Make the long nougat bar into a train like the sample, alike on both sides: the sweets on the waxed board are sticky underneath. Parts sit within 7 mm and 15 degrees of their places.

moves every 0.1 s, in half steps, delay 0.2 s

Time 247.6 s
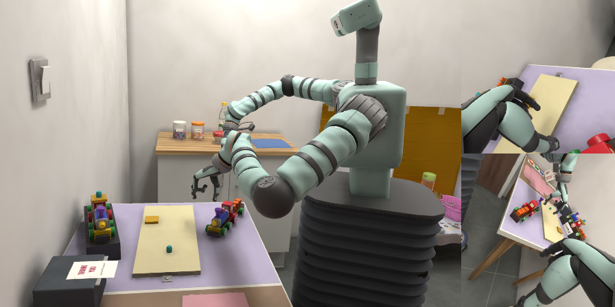C516 R500600584501600502463502407061t513489603i513589604m506536562e565528640 L479606501501600500599499486034t512492605i513429606m505463562e525571427

L406510482502474501500e476492532
L406510479500474503500
L409510482500476503500
L426508486500482503500
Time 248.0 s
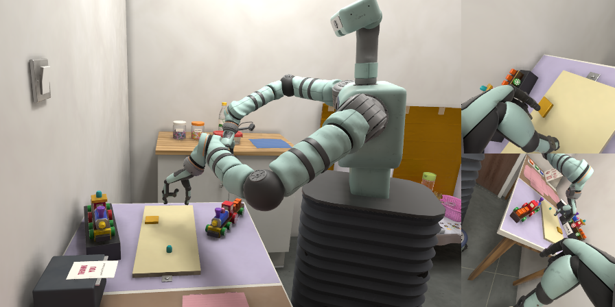C516 R500600584501600502463502407061t513489603i513589604m506536562e565528640 L458609497501600500600499505034t512492605i513429606m505463562e520569434

L448504488499488502500
L474500494499492502500
L494498498
hold
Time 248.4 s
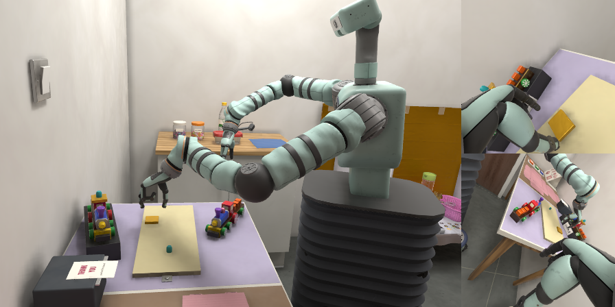C516 R500600584501600502463502407061t513489603i513589604m506536562e565528640 L445611495501600500599499515034t512492605i513429606m505463562e517568440

hold
L502506501
L500518503
L502530504
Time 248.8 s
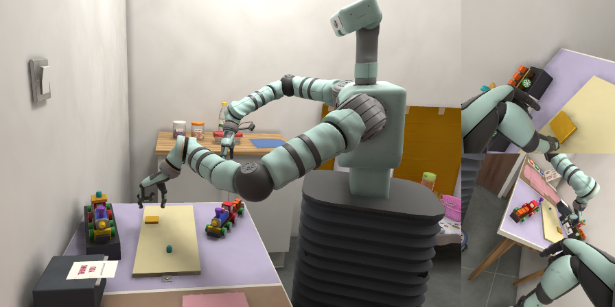C516 R501600584501600502463502407061t513489603i513589604m506536562e565528640 L445611495500600500599500516034t512492605i513429606m505463562e517568441

L502538504
L502532501
L502522501
L503514500
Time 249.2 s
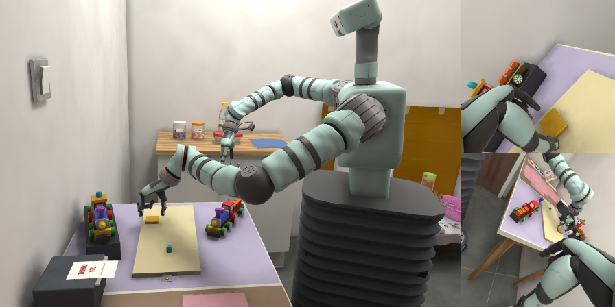C516 R500600584501600502463502407061t513489603i513589604m506536562e565528640 L445619496500600500599500516034t512492605i513429606m505463562e518571443

L503508500
hold
hold
hold
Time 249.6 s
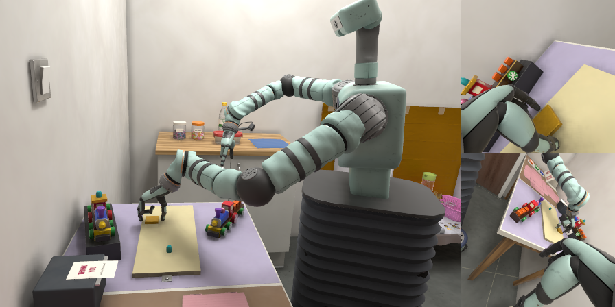C516 R500600584501600502463502407061t513489603i513589604m506536562e565528640 L445622496500600500599500516034t512492605i513429606m505463562e518572443

L503498500t501495500i500503500
hold
L502498501t500496500i500504500
Lt500496500i500504500
Lt500496500i500505500
Lt500496500i500501500
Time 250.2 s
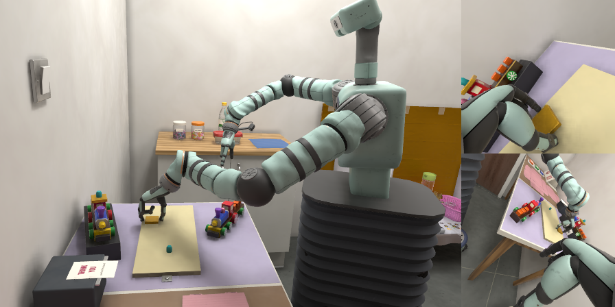C516 R501600584501600502463502407061t513489603i513589604m506536562e565528640 L445622496500600500599500516027t513488605i513433606m505463562e518572443

Lt500501500
Lt500496499i500505499m500500499
Lt500494499i500508499m500500497
hold
L500496497t500494499i501508499m500500497
L497496497t500493499m500500497
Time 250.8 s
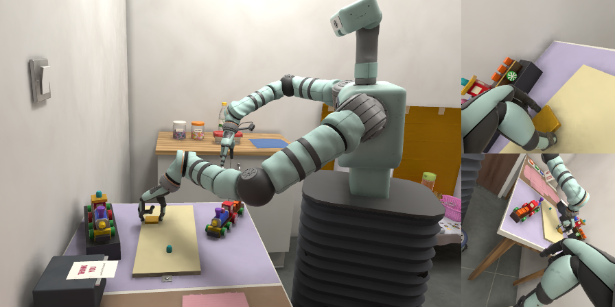C516 R500600584501600502463502407061t513489603i513589604m506536562e565528640 L445622496500600500599500516023t513485604i512435605m505463560e518572443

L494494498
L496492499m500500497
L498486499t501493499
L506478499502504501500
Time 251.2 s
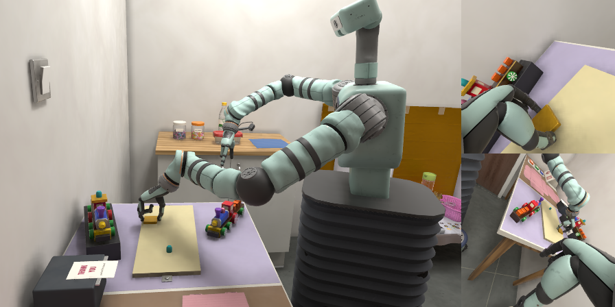C516 R500600584501600502463502407061t513489603i513589604m506536562e565528640 L444622496500600500599500516022t512485604i513436605m505463557e518572444

L529466503502510501500m500500498
L553460508500516500500e508490462
L576466511500520500500
L591472513498522499500
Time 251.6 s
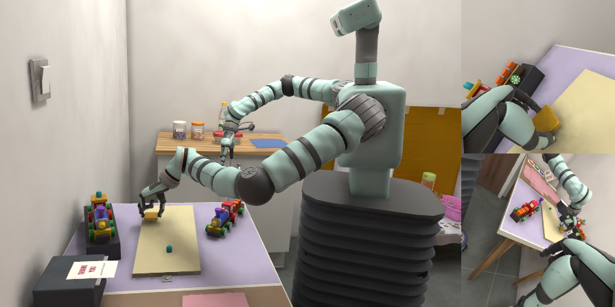C516 R500600584501600502463502407061t513489603i513589604m506536562e565528640 L448617497500600501599500510022t513484604i513436605m506463555e519570439

L597472515498522499500
L597474515500522500500
L597474515501522498500
L597474515500522497500
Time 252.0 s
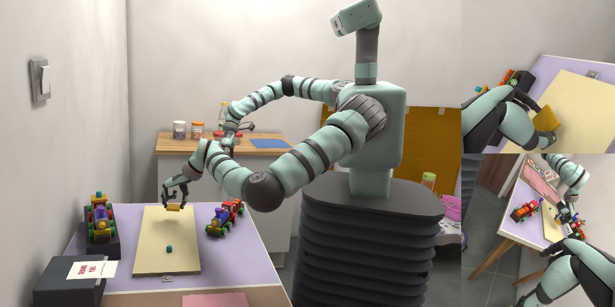C516 R501600584501600502463502407061t513489603i513589604m506536562e565528640 L467611500499600500600501494022t513484604i513436605m506463554e524571430

L597476515500522497500
L597476515500522497500e510494482
L595478514498524499500
L589484514498522499500
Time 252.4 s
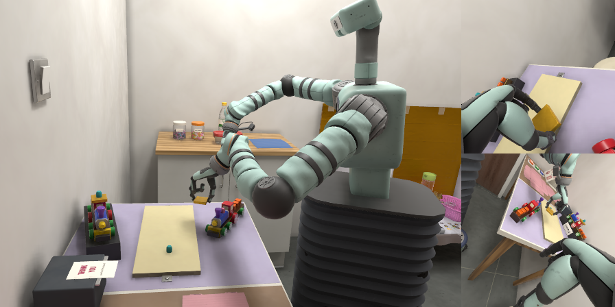C516 R500600584501600502463502407061t513489603i513589604m506536562e565528640 L487606503499600500597501478022t513484604i513436605m506463554e527571424

L560500508501516498500
L526514503501510498500
hold
hold
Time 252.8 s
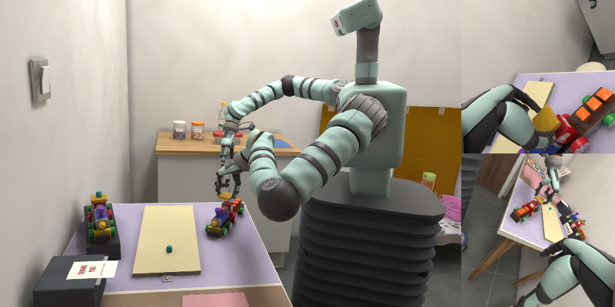C516 R501600584501600502463502407061t513489603i513589604m506536562e565528640 L502604506499600501593501464022t513484604i513436605m506463554e530572423

hold
L503498500
hold
L503502500
L503506500
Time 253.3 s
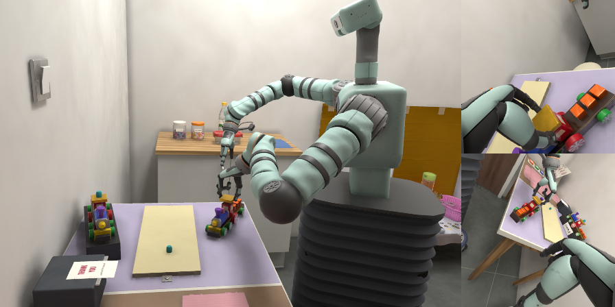C516 R500600584501600502463502407061t513489603i513589604m506536562e565528640 L502606506500600500593500463022t513484604i513436605m506463554e530572423

L503510500
L503510500
L503508500
L503504500
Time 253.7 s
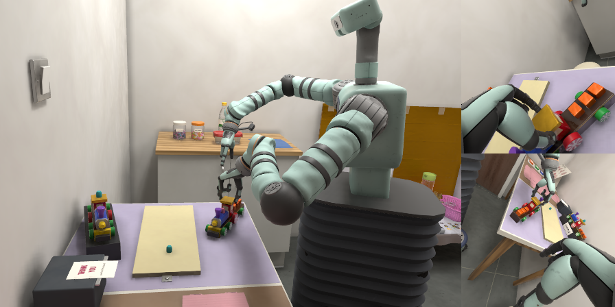C516 R500600584501600502463502407061t513489603i513589604m506536562e565528640 L503608506500600500593500463022t513484604i513436605m506463554e531574423

L503502500
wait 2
Lt500497500i500503500
L503498500t500499500i500500501
L502496501t500501500i500499500
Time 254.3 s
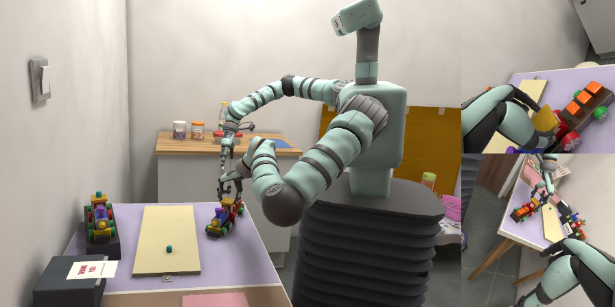C516 R501600584501600502463502407061t513489603i513589604m506536562e565528640 L503609506500600500593500463023t513485604i513435605m506463554e531574423

L500496500t500502500i500499500
L500496500t500502500i500498500
L500494500t500503500i500497500
L500486500t500505500i500496500m500500503
L500476497500502500500m500500505
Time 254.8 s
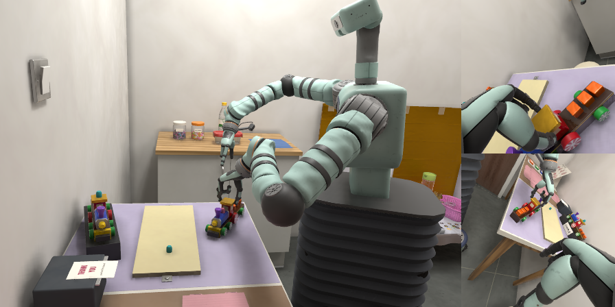C516 R500600584501600502463502407061t513489603i513589604m506536562e565528640 L503608506500600500593500463026t513487604i513433606m506463554e531574423

L491466485500508500500m500500505
L480462468500514500500m500500505
L462474445500518500500
L449492427500520500500
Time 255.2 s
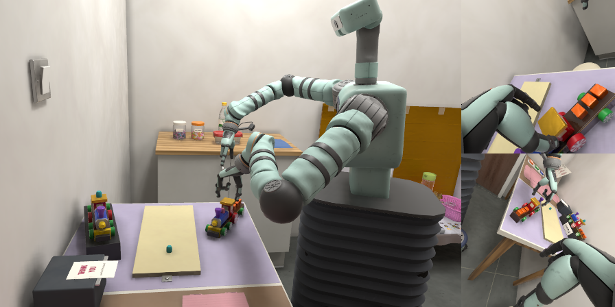C516 R500600584501600502463502407061t513489603i513589604m506536562e565528640 L501603504500600500591500460032t512491604i513430606m506463559e530567418

L443500419500522500500m500500501
L443502419500522500500
L441502420500520500500
L441502420500522500500
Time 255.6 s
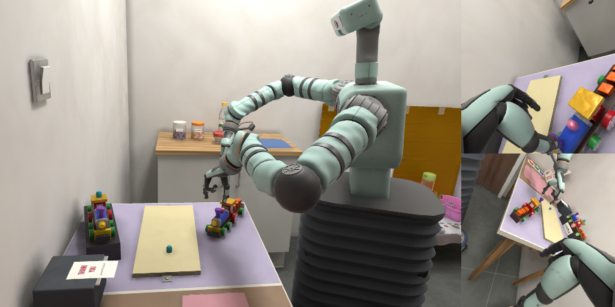C516 R501600584501600502463502407061t513489603i513589604m506536562e565528640 L489602488501600500584500446032t513491604i513430606m506463562e537554405

L443506422500522503500
L444514423500522503500
L444522423499522502500
L446526427499520502500
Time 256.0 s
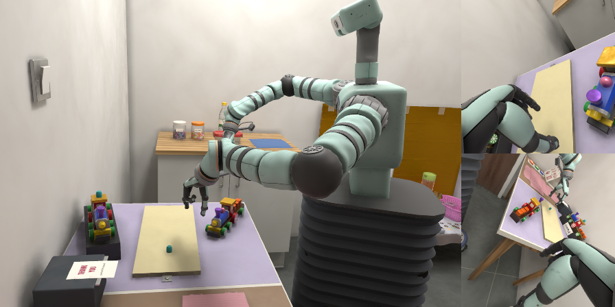C516 R500600584501600502463502407061t513489603i513589604m506536562e565528640 L476603470500600500574500433032t513491604i513430606m506463562e541546400

L457524442499518502500
L473518460499514502500
L488508480
hold
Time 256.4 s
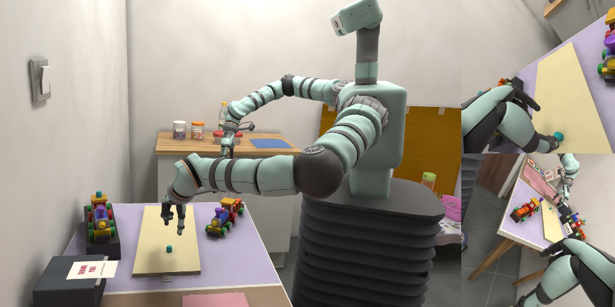C516 R500600584501600502463502407061t513489603i513589604m506536562e565528640 L465609456500600501564500423032t513491604i513430606m506463562e540549401

hold
hold
hold
hold
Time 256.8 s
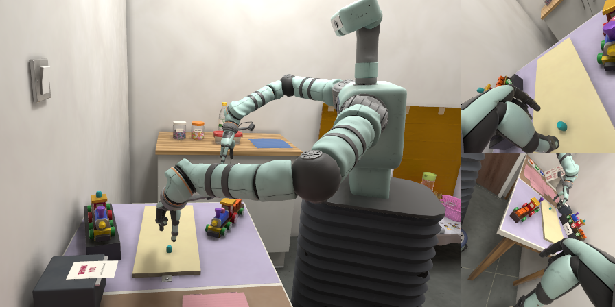C516 R501600584501600502463502407061t513489603i513589604m506536562e565528640 L464610454500600500563500422032t513491604i513430606m506463562e540550401

hold
L502498501
hold
L502496501
hold
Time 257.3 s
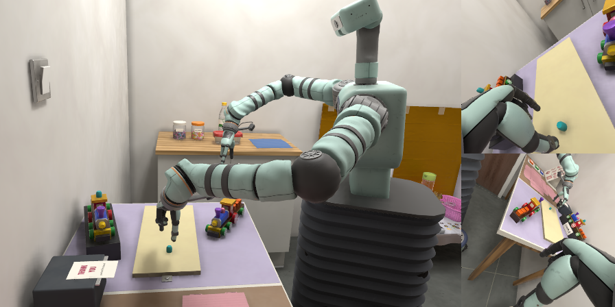C516 R500600584501600502463502407061t513489603i513589604m506536562e565528640 L464610454500600500563500422032t513491604i513430606m506463562e540550402

hold
L503508503t500494500i500505500
L506520505t500488500i500510500
L507530504i500511500
L507536504t501490499i501510499
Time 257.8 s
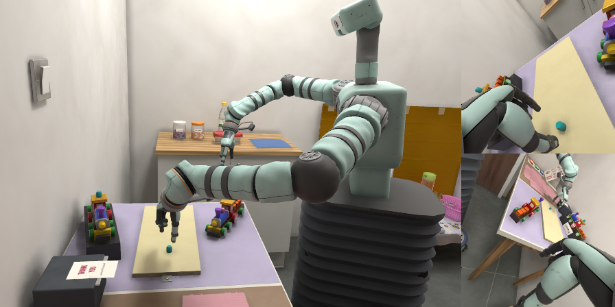C516 R500600584501600502463502407061t513489603i513589604m506536562e565528640 L464613455500600500563500422025t513487604i512435606m506463562e540551402

L505530504t500501500i500503500
L503520503t500501500i500502500
L504514501t501487497i502516496m500500499
L503508500t500499500i500501500m500500501
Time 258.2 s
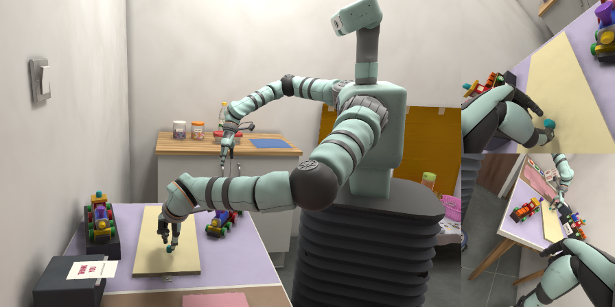C516 R500600584501600502463502407061t513489603i513589604m506536562e565528640 L465620455500600500563500422016t513481604i513442606m506463562e540556403

Lt500501501i500496501
Li499492501
Li499496500
hold
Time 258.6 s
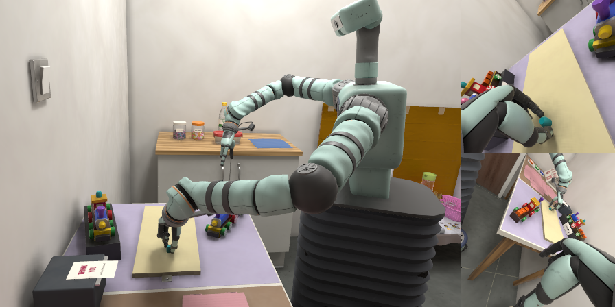C516 R500600584501600502463502407061t513489603i513589604m506536562e565528640 L465621455500600500563500422013t513479604i513443606m506463563e540556404

Lt500496500i500503500
L503498503t500493500i500505500
Li500505500
L504498501t500494500i500505500
Lt500500499i501505500
